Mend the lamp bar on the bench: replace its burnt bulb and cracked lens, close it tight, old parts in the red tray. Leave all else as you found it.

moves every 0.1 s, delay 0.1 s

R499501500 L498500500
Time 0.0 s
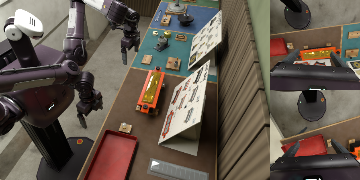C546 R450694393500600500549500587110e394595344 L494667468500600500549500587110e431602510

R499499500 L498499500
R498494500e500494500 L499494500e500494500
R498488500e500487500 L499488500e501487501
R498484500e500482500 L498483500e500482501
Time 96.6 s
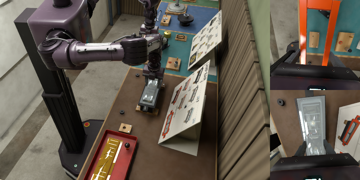C546 R524713462500600500595500470058e497610402 L523701549500600500596500471098e467607589

R498505498
R499505499
R500503500
R499502501
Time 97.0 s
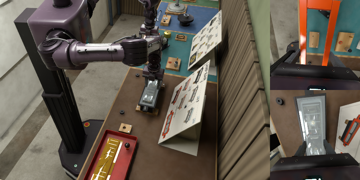C546 R524715462500600500595500470058e497610402 L523701548500600500596500471098e467607589

R497501500
R496501499501499500500
R497501497
hold
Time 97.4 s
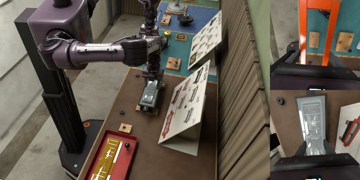C546 R523715462500600500596500471058e497611402 L523701549500600500596500471098e467607589

R499500497
R501501497
R502501498
R501501499
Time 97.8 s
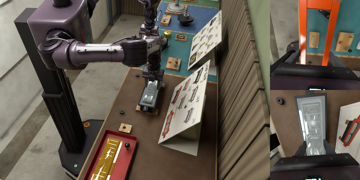C546 R524715461500600501596500471058e497611401 L523701549500600500596500471098e467607589

R500501500
hold
R499501499
R499501499
hold
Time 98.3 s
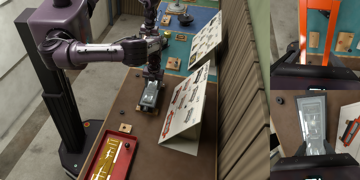C546 R524716461500600500596500471058e497611402 L523701549500600500596500471098e467607589

hold
R499501499500501500512
hold
R499501499
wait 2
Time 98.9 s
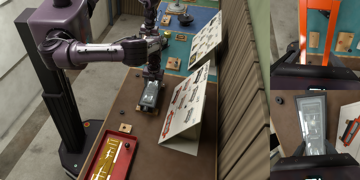C546 R524716461500600500596500471070e497611402 L523701549500600500596500471098e467607589

hold
R499495500
R499486500
R497479498500498500500 L499500494
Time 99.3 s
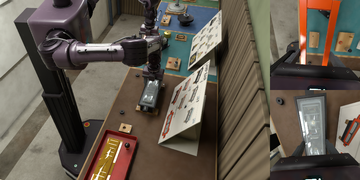C546 R524714462500600500596500470070e497611402 L523701549500600500596500471098e467607589

R493477495500496500500 L499500484
R487482490500492500500 L499501469
R477492484500486500500 L500502454
R467498476500479500500 L500502446e534491474
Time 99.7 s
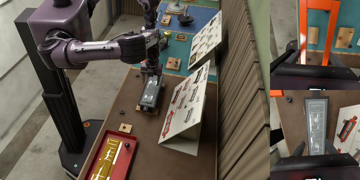C546 R519705459500600500598500480070e495604398 L523701539500600500596500471098e471606586

R457500469500472500500 L500502442e536492469
R450501467500467500500 L499502440e536494464
R448501466500467500500 L499502441e534497461
R451505468500467501500 L500502442e531499459
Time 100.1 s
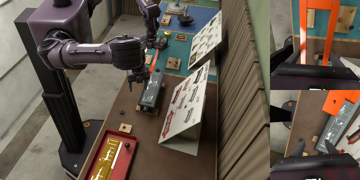C546 R500705446501600500597499524070e490599385 L523702513500600501596500471098e487603572

R455514470500466501500e489497479 L500502442e528501455
R464524476500468500500e495513483 L501502442e525503454
R475534484500471500500e502529488 L501502442e521504452
R485536491499477501500e505528497 L500503445e518504452
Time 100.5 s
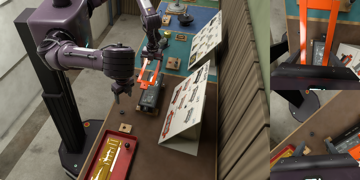C546 R482713434501600501573499568070e485600374 L524703487500600500596500471098e500603552

R494529496500485500500e506518505 L500502450
R498518500500492500500e504510504 L500504459
R498507501 L499509468
L499514478
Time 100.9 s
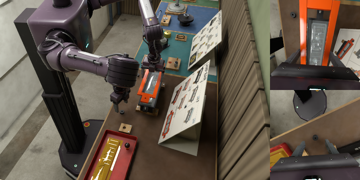C546 R480723433500600500558500582070e487609374 L524705466500600500596500471098e506605532

L500516489
R500501500 L500513497
L499506500
hold
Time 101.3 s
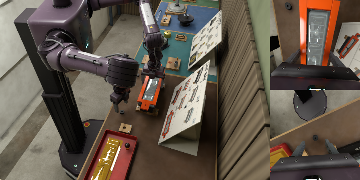C546 R480723432500600500558500581070e487609374 L524711461500600500596500471097e507609526

L499500501
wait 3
R499501502 L499500502
hold
hold
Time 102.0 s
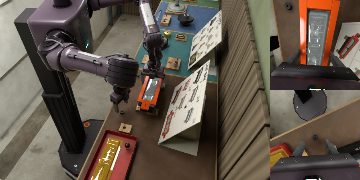C546 R480723433500600500558500581070e488609374 L524711462500600500596500471097e507610526

R499500501
hold
L499501500
L499503501
L499505501
